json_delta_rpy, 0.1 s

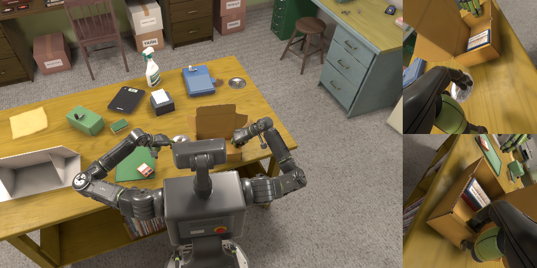R 468 -237 812, 27 1 -96, 0 100 1, 5, tips 15 36 124, 23 56 125, 6 56 125, -10 43 56, -22 41 51. L 425 154 874, 7 3 -100, -46 89 -1, 76, tips 15 -1 124, 24 -92 126, 7 -93 126, -10 -40 66, -21 -39 60. Base. Camera -540 41 2125, 65 -5 -76, -12 -99 -3

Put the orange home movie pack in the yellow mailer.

{"right": {"position": {"x": -0.1, "y": 0.3, "z": 0.1}, "grip": 0.00}, "left": {"position": {"x": -4.5, "y": 22.8, "z": -5.9}, "rotation": {"roll": -0.1, "pitch": -0.1, "yaw": 2.5}}}
